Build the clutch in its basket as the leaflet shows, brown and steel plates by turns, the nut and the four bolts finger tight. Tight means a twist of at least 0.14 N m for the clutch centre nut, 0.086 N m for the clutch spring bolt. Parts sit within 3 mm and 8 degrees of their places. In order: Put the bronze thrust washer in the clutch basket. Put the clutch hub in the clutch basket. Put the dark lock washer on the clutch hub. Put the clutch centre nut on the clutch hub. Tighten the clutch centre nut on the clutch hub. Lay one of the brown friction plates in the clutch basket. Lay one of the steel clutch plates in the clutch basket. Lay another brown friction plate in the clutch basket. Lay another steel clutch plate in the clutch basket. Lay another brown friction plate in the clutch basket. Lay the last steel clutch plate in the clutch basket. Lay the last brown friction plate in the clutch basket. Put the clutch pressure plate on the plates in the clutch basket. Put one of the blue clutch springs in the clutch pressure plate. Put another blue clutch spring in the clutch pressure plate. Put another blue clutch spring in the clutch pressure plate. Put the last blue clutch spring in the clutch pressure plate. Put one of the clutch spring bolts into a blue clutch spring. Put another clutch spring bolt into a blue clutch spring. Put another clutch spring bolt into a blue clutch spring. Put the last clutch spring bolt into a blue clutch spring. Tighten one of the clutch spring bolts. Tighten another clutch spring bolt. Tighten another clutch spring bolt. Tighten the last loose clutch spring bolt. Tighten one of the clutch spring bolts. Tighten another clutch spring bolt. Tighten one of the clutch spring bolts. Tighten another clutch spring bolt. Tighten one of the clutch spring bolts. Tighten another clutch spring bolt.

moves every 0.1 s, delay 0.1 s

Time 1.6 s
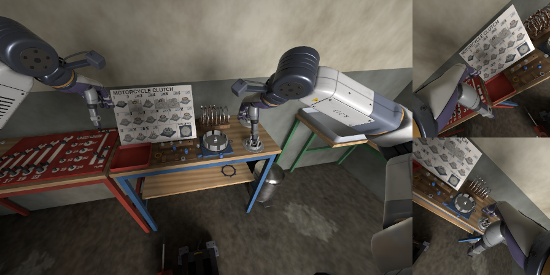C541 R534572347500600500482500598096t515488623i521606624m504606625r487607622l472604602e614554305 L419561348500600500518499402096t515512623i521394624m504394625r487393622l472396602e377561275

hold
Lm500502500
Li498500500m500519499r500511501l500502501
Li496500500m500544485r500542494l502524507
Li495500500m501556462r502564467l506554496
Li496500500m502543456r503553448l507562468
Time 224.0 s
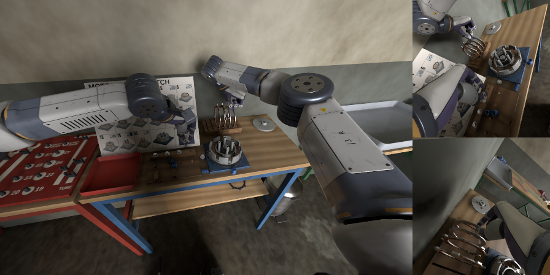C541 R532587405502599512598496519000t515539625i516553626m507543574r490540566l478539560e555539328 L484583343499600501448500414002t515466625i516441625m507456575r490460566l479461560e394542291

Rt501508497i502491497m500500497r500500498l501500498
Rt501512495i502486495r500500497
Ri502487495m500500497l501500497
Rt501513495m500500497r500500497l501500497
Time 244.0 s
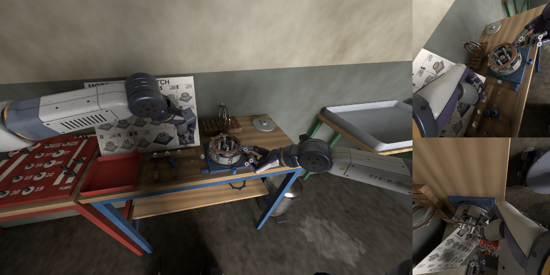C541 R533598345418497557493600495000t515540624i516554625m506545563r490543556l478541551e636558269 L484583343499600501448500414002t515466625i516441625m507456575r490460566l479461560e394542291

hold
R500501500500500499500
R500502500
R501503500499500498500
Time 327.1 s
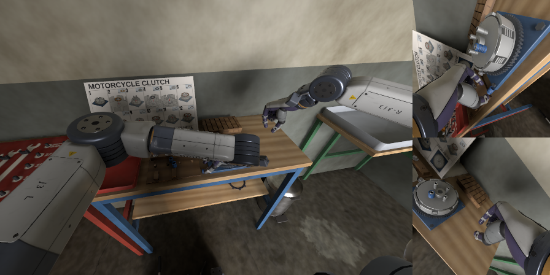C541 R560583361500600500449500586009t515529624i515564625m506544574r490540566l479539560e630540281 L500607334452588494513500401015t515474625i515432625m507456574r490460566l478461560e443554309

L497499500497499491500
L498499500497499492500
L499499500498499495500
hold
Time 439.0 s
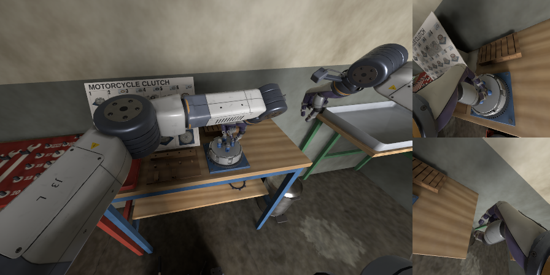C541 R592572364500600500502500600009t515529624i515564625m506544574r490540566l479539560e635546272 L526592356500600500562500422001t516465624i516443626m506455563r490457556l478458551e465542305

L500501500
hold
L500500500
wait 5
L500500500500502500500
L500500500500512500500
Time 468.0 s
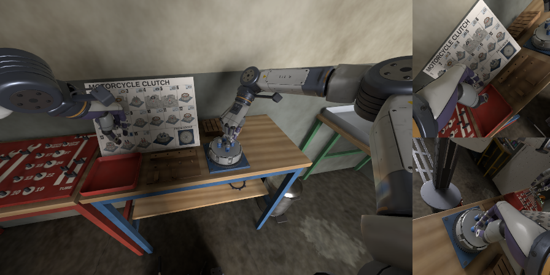C541 R526594356501600499424500435001t514535624i516556625m507545563r490543556l478542551e592529316 L437569331500600500492500400011t515472624i515434626m507457574r490460566l478461559e369532256

R501501500501535501500e528499480
R500501500501520501500
hold
hold
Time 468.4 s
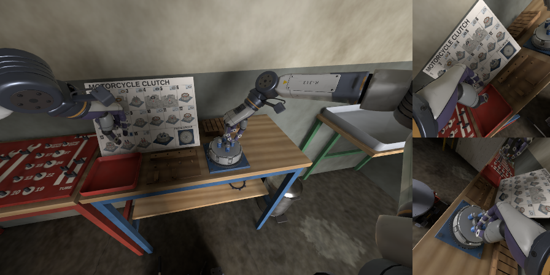C541 R526593356500600499402499482001t515535624i516556625m507545563r490543556l478542551e605529308 L437569331500600500492500400011t515472624i515434626m507457574r490460566l478461559e369532256

hold
Rt503511497i501491497
Rt501504499i500497499
Rt500499500i500501500
Rt500497500i500503500
Rt500496500i499505500
hold
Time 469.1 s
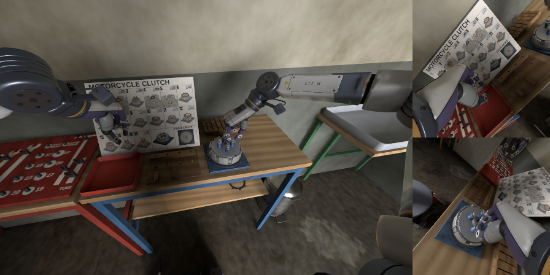C541 R526594356499600500402499482004t514533624i516558625m507545563r490543556l478542551e605529308 L437569331500600500492500400011t515472624i515434626m507457574r490460566l478461559e369532256

hold
Ri500502500m500500502r500498502l500499501
Rt501500500i500502500m500499506r500499504l501498505
Rm500499504l500498504
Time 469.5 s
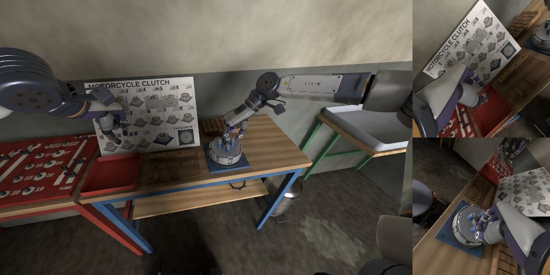C541 R526594356500600500402499482009t514530624i515562625m507545564r490542557l478541551e605529308 L437569331500600500492500400011t515472624i515434626m507457574r490460566l478461559e369532255

R500500500500498500500m499499507r500499506l501498506
R500500500500488500500
R500500500500475500500m499500505r500499505l501499504
R500501500500460499500m500500502r500500502
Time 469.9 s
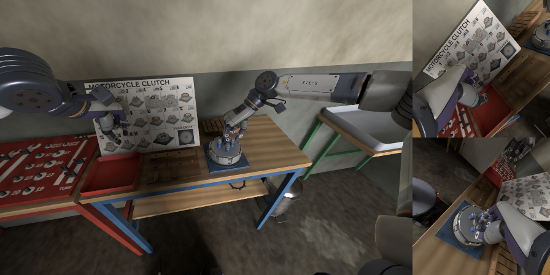C541 R526594356500600500404500470009t515530624i515564625m506544571r490540563l479539558e604529309 L437569331500600500492500400011t515472624i515434626m507457574r490460566l478461559e369532256

R499501500500449500500m500500502r500500502
R499501500500444500500
R499500499500444500500e454504523
R500500499500443499500m500500501
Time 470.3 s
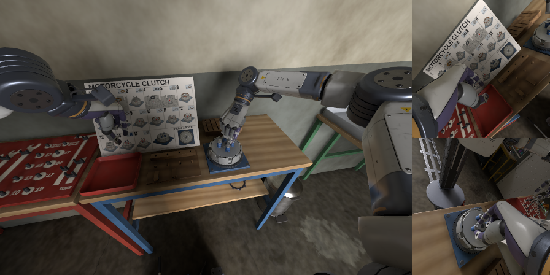C541 R526594356499600500457500410009t515530624i515564625m506544574r490540566l479539559e586534320 L437569331500600500492500400011t515472624i515434626m507457574r490460566l478461559e369532255

R500500499500443499500
R500500499500443499500
R500500500500443499500e467486504
R500500500500443499500e473479499
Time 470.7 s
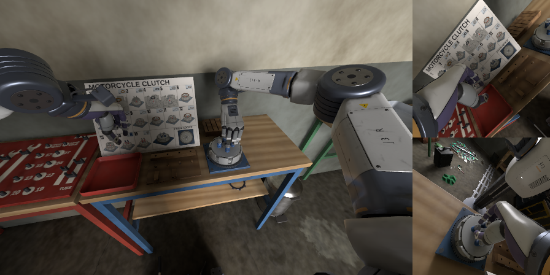C541 R526594356499600500527500404009t515530624i515564625m506543574r490540566l479539559e574534324 L437570331500600500492500400011t515472624i515434626m507457574r490460566l478461559e369532255

R500499500501443499500e481475495
R501499500501443499500e491477493
R502499500500443499500
R502500500500444500500e510484492
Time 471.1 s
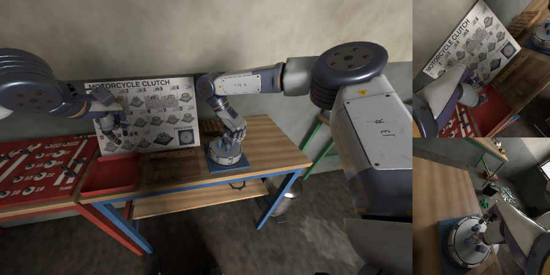C541 R527594356500600500589500455009t515530624i515564625m506543574r490540566l479539559e566525323 L437570331500600500492500400011t515472624i515434626m507457574r490460566l478461559e369532256

R501500500500444500500
R500500500500444500500
R500500500500444500500
R500499500500444501500
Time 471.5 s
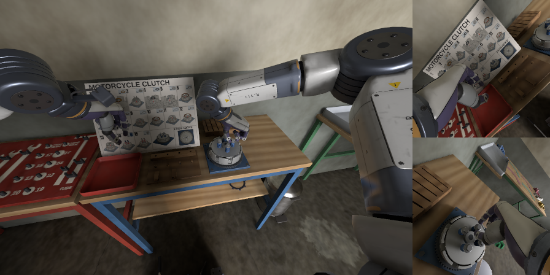C541 R527594356500600499594500535009t515530624i515564625m506543574r490540566l479539559e573520319 L437570331500600500492500400011t515472624i515434626m507457574r490460566l478461559e369532256

R501500500500444501500
R501500501500444501500
R500500501501444500500
R500500500501444501500
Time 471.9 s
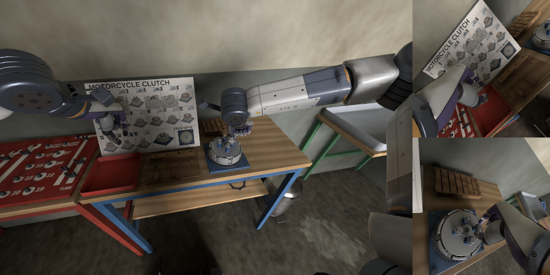C541 R526594356500600499529501596009t515530624i515564625m506543574r490540566l479539559e596522311 L437570331500600500492500400011t515472624i515434626m507457574r490460566l478461559e369532255

R500501500500444501500
R501500501500450501500e537518477
R501500501500454501500
R500500501500458501500
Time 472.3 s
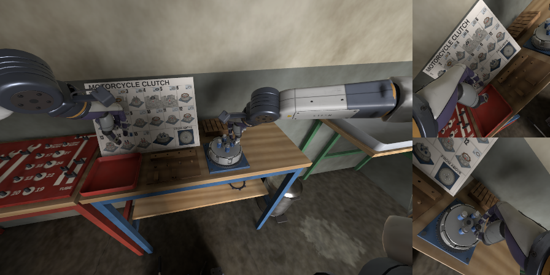C541 R526594356501600500464501593009t515530624i515564625m506543574r490540566l479539559e609528303 L437570331500600500492500400011t515472624i515434626m507457574r490460566l478461559e369532255

R500500502500464501500
R500500502499474501500
R500500501499487501500
R500500501500496501500
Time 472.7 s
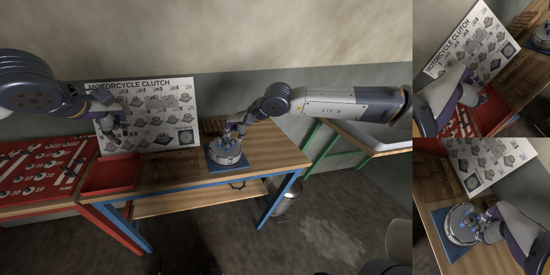C541 R526594356500600500426501567009t515530624i515564625m506543574r490540566l479539559e615533300 L437570331500600500492500400011t515472624i515434626m507457574r490460566l478461559e369532255

R500500500
hold
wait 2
Rt500504500i500495500
hold
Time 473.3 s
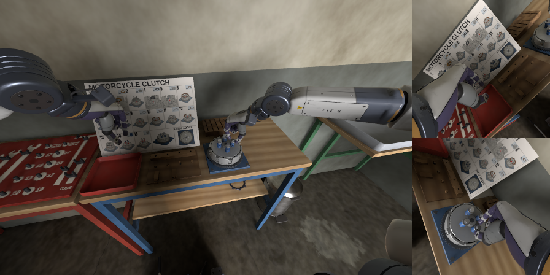C541 R526594357500600500425500566009t515530624i515564625m506543574r490540566l479539559e616534300 L437570331500600500492500400011t515472624i515434626m507457574r490460566l478461559e369532255

Rt500504500i500495500
Rt500502500i501494500
Ri500497499
Rt500507498i501493497m500500498r500500499l500501499
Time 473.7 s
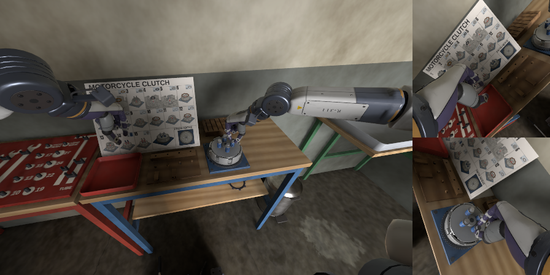C541 R526594357500600500425500566004t515533625i516559626m506543574r490540566l479539559e616534300 L437570331500600500492500400011t515472624i515434626m507457574r490460566l478461559e369532256

Rm500500497r500500497l500501498
Rt501509498i501492498l501500497
Rt501509498i501491498m500500497r500500497l501500497
Rt501510497i502490497m500500497r500500497
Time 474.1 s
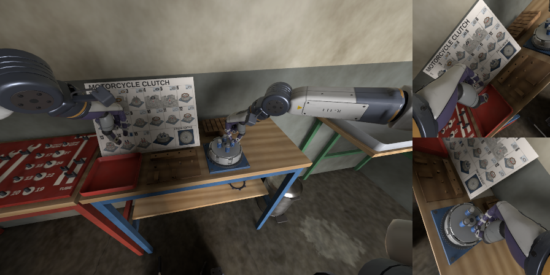C541 R526594357500600500425500566001t515534624i516557625m506544572r490540563l479539557e616534300 L437570331500600500492500400011t515472624i515434626m507457574r490460566l478461559e369532256

Rt501512496i502489496m500500497l500500498
Rt501513496i502487496m500500497r500500497l500500498
R500501500500505500500t501514495i502487495m500500497l500501498
R501501500500517500500e497490499
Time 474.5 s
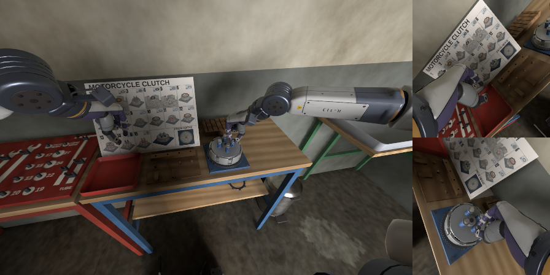C541 R526594357500600500427500568001t515534624i516556625m506544568r490540560l479539554e616533300 L437570331500600500492500400011t515472624i515434626m507457574r490460566l478461559e369532256

R501502500499526499500t502515495i503486494m500500497r500501498l500501498
R501501500499530499500
R501501500500531499500
R501501500500531500500i501486495m500501498r500501498l500501499
